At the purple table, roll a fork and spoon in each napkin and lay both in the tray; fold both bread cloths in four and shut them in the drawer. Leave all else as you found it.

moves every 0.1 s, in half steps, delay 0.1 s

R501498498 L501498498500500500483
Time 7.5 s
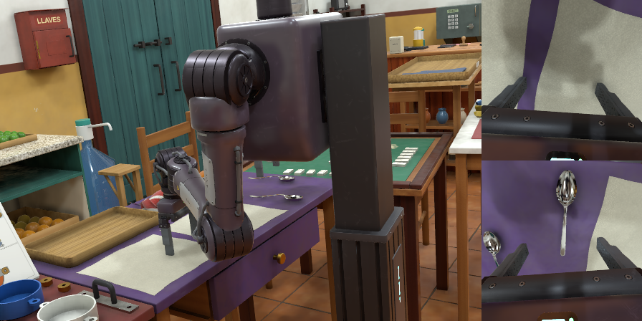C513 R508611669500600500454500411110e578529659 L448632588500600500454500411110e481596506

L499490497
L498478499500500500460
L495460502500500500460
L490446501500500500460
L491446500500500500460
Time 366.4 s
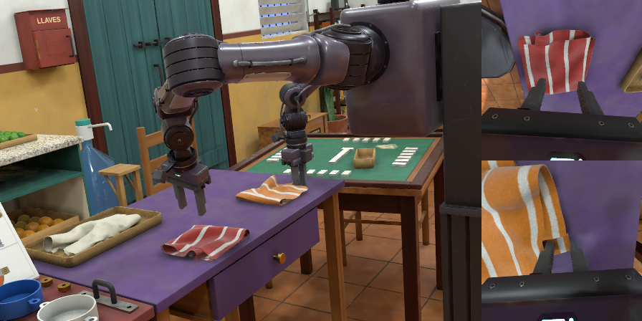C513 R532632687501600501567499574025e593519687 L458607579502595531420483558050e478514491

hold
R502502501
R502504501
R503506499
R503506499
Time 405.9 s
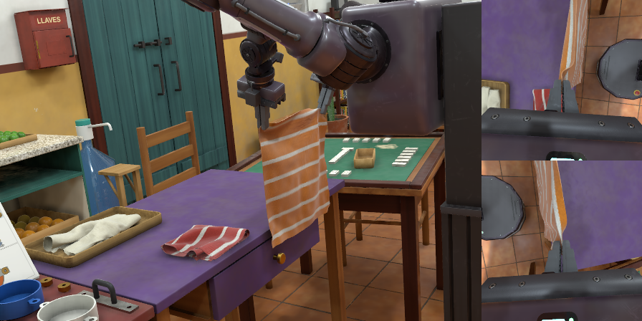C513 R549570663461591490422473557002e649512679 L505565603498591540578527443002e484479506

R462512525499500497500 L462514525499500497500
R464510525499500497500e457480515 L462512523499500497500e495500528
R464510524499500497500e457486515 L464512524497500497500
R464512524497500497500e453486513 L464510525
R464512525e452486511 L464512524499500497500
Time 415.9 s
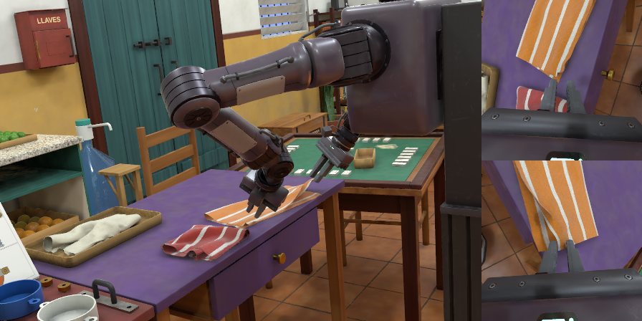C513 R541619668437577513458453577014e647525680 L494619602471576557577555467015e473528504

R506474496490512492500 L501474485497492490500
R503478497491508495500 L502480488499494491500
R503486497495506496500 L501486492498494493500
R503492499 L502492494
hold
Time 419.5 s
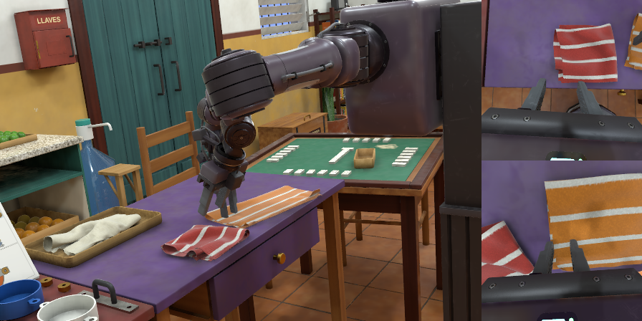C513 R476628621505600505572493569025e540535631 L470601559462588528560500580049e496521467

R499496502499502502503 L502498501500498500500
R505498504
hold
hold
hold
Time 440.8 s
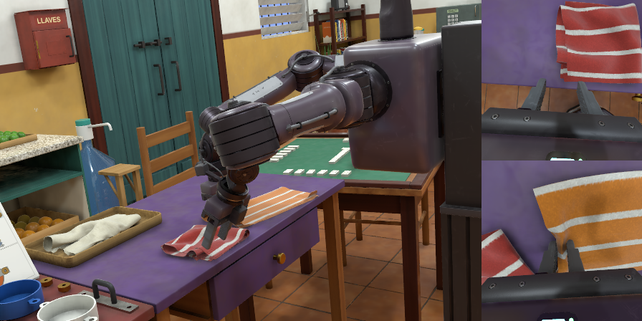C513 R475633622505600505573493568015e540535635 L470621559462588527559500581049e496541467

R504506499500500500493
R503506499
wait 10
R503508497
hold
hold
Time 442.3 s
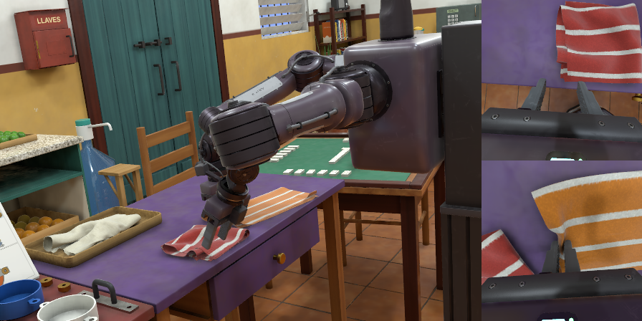C513 R475632622506600505573492568007e540536634 L470621559462588527559500581049e496541467

R503506499
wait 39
R505504498
hold
R503502499
R504498499
R506494500
R508488503499500502495
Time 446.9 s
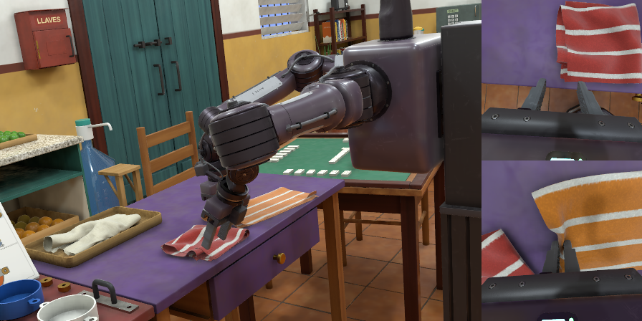C513 R475632622506600505573493568007e540535634 L470621559462588527559500581049e496541467

R509478505
R510468508
R514462509
R515460512
R515462512
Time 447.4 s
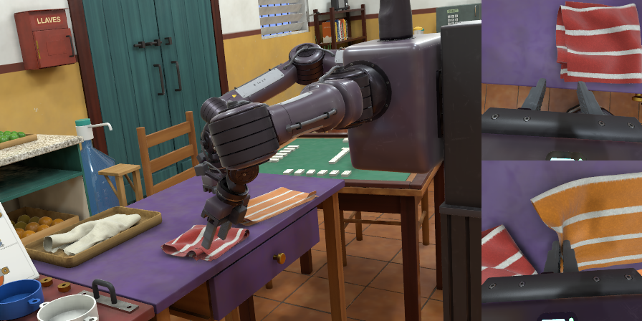C513 R477626624505600505573493568004e542530639 L470620559462588527559500581049e496541467

R514466509
R511480506
hold
hold
hold
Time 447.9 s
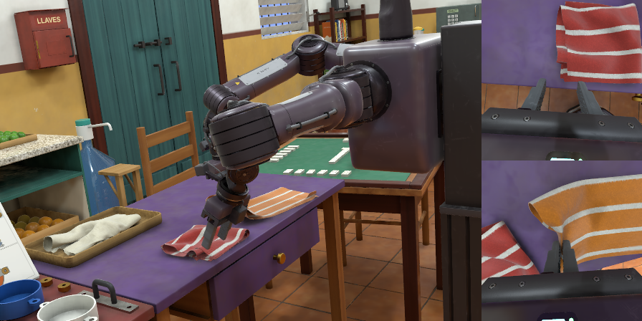C513 R479619626505600505573493568004e544526643 L470621559462588527559500581049e496541467

hold
R507494505497500501500
R513488511497500503500
R519482517494502506500
R524476521490502509500
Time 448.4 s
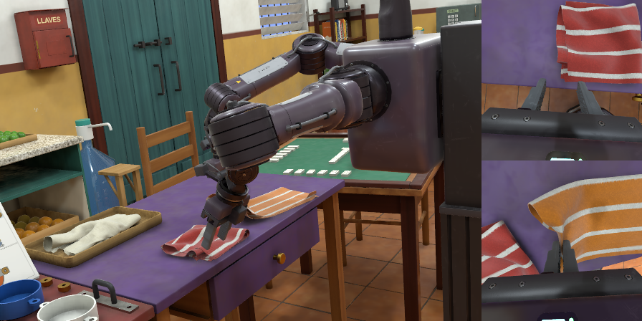C513 R480618626504600504573495568004e545525645 L470621559462588527559500581049e496541467

R526470524490500511500
R527470524490500511500
R528474523488500511500
R530476523488500511500
R531482528490500511500
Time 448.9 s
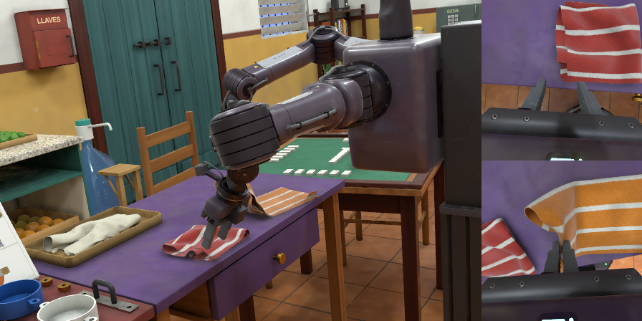C513 R488611633493600493573510567004e561520666 L470621559462588527559500581049e496541467

R532488530490500511500
R534490529488500511500
R534490529487500512500e561502543
R532490528489500513500e563504539
R532492528490500511500
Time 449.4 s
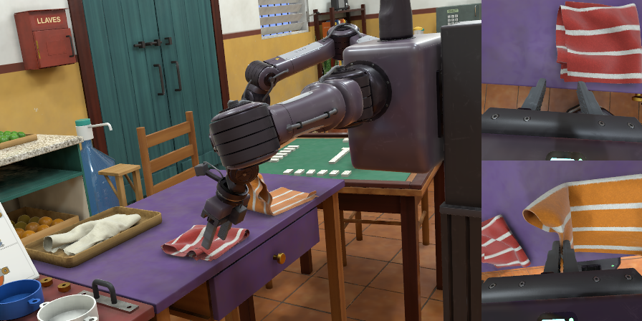C513 R496607641482597483571525565004e579521679 L470620559462588527559500581049e496541467

R532498528488500511500
R532502528487500512500
R532508528487500514500
R532512528487500514500
R532512528487500514500
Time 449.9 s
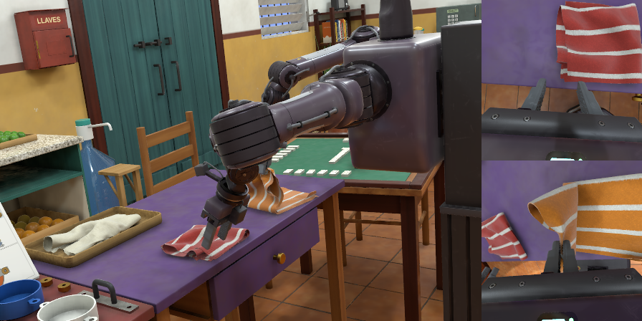C513 R505608649470591472567541562004e598527687 L470621559462588527559500581049e496541467

R531514528487500514500
R531516528489500513500
R529520525489500513500
R526524522487500512500
R526526522488500511500
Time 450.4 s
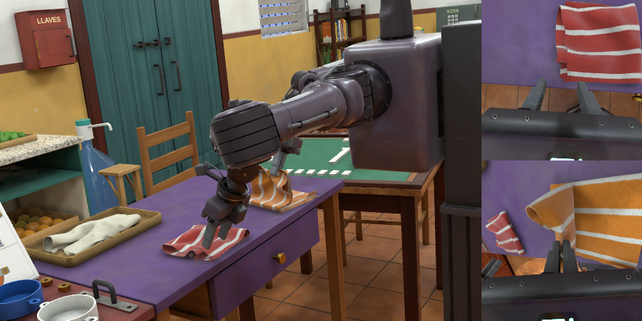C513 R512612656460584463562555557004e613533689 L470620559462588527559500581049e496541467

R524526523490500511500
R522524521492500512500
R518518515493500508500
R514512509494500506500
hold
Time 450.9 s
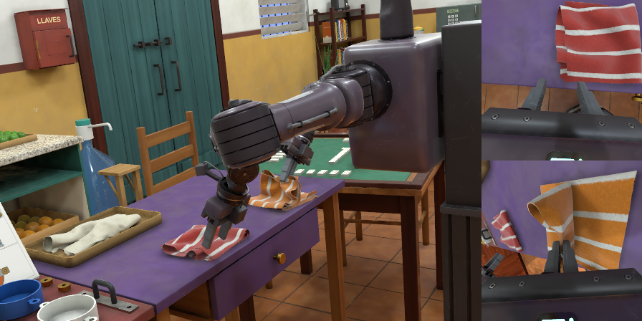C513 R518619662452576455556565551004e623539689 L470620559462588527559500581049e496541467

R502500501
hold
hold
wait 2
R501498498
R499498497
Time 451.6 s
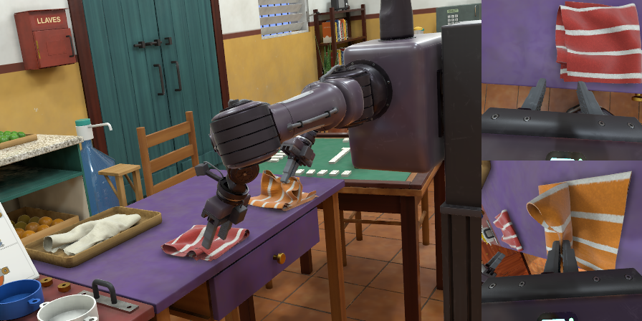C513 R519620662451574454555567550004e624539688 L470620559462588527559500581049e496541467

hold
hold
hold
R506502502499500502500
R509504505496500505500
R510508508493500508500
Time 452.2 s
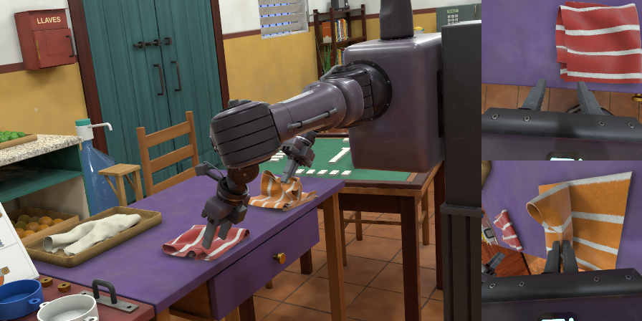C513 R519621663450573453554568549004e625540688 L470621559462588527559500581049e496541467

R514510509490500511500
R518514510489500513500
R515514512489500513500
R513514511487502512500
R512516508490500511500
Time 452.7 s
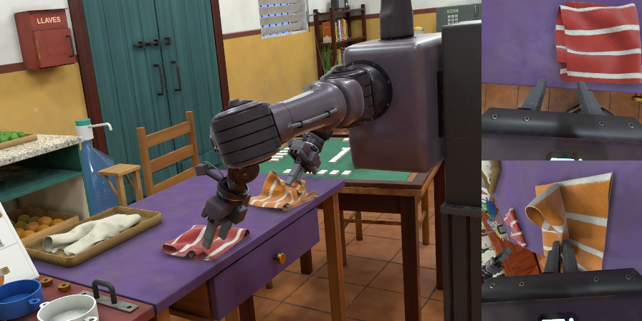C513 R522624666443563447546578543004e629543687 L470620559462588527559500581049e496541467

R509512505492500510500
R508506503494500506500
R506502502497500503500
hold
R501500498
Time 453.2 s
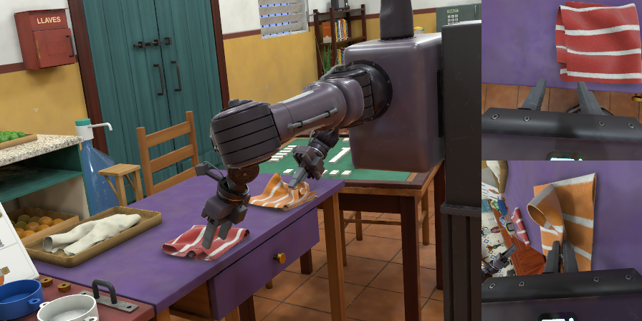C513 R524627667439556444541583538004e631545687 L470620559462588527559500581049e496541467

hold
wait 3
R499494497500500500510
R497492497500500500514
R498492495
R499492496
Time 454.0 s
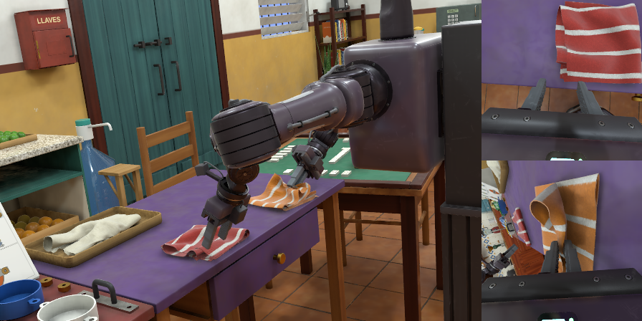C513 R523626666439556444541583538018e630545687 L470620559462588527559500581049e496541467

hold
hold
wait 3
R506498502
R510498508
R516500514
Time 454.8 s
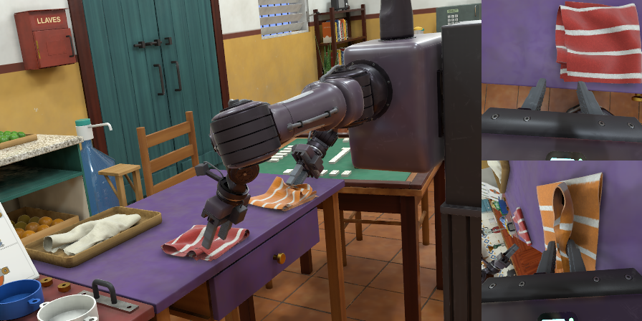C513 R524625666439556444541583538018e631545687 L470620559462588527559500581049e496541467

R523500519499500502500
R524498521
R526498522e509490499
R526498522
R524496521502500501503
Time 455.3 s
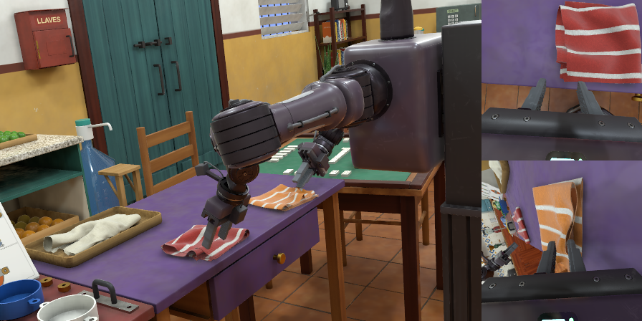C513 R530625673439555444541583538018e635543686 L470620559462588527559500581049e496541467

R524494521503500499500
R522490521503500497504
R520484515507500492500
R517476512510500489500
R513472511513498488500
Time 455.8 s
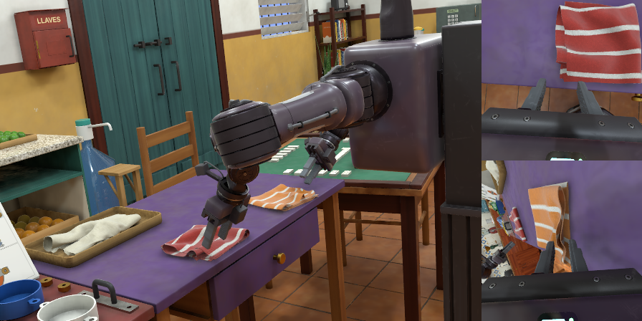C513 R536623678440559446543581540022e639542684 L470620559462588527559500581049e496541467

R513470511513498488500
R513472511511500487500
R514476509510500489503
R511480506508500490500
R507486505506500494500
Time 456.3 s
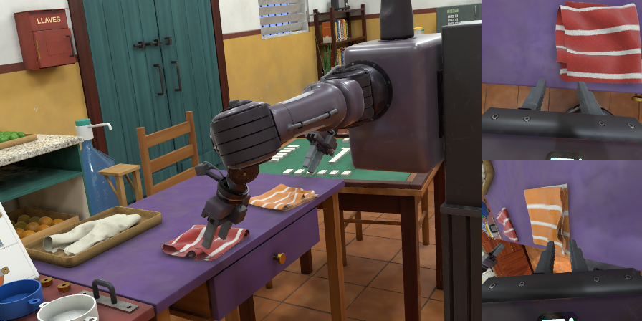C513 R539616681448571453552570549022e641539683 L470620559462588527559500581049e496541467

R504492501
hold
hold
hold
hold
B496501500
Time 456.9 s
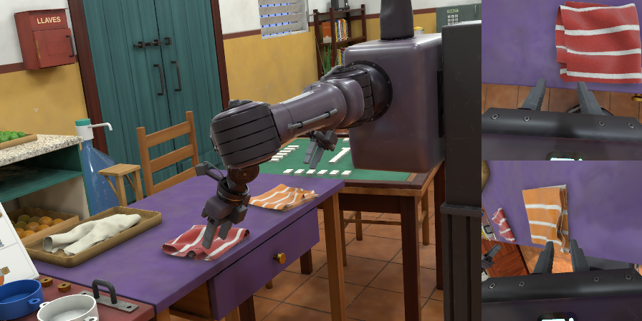C513 R540614682450574455554567551025e642538683 L470620559462588527559500581049e496541467

B485505501
B470510501
B458513501
B452515501
B453515502
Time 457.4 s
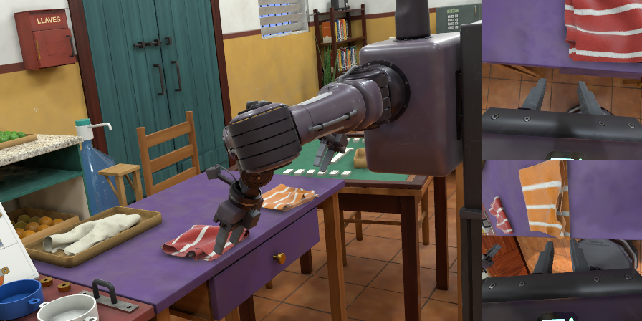C513 R551614667450574454553567551025e653538668 L481620544462588527558500581049e508541451

B461513502
B475508501
B491503500
hold
hold
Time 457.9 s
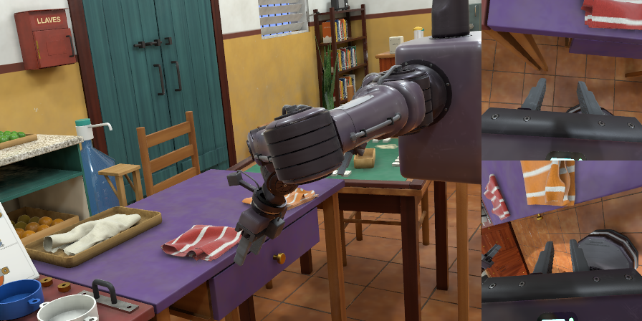C513 R557614656451574454553567551025e658538659 L488620532461588527558500581049e515541441

hold
hold
hold
hold
hold
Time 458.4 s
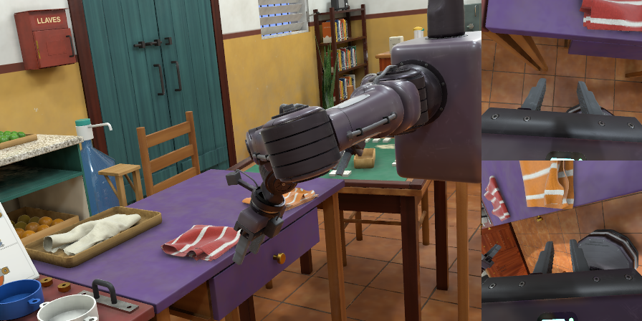C513 R557614657451574454553567551025e659538659 L488620533461588527558500581049e515541441

hold
hold
R496496499503500499500 L507502511
R489496500506502496503 L515506524500500500503
R482496502508502494500 L521510543
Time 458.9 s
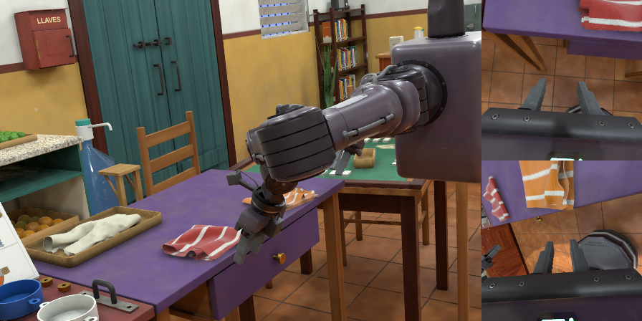C513 R556614657452576456555565552025e657538659 L489621536462588527558500581049e511541445

R475494504511502493506 L526514558499500497500
R471492504514502490500 L530518566
R471492504516502491509 L533518569499500497504
R471492503516502491500 L535516570
R473492503514504490500 L535516568e455510609
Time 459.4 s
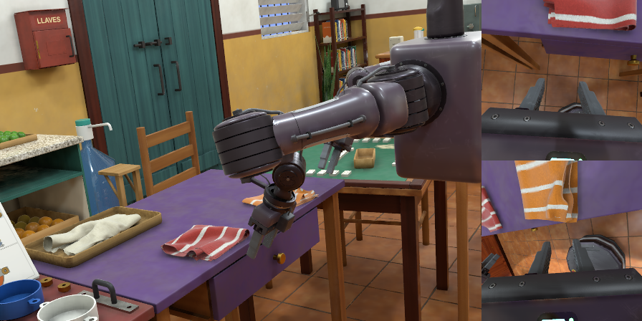C513 R548613659458585467561553559034e648535662 L497626555463589526558500581053e494545470

R473492505514504490500 L533518567499502497500
R471492504514502490505 L533518569
R469492504516502491500 L535518570499500497500e485510607
R470492502516504491503 L533518569e491494607
R465492502515502488500 L529520568499500497500e500498596
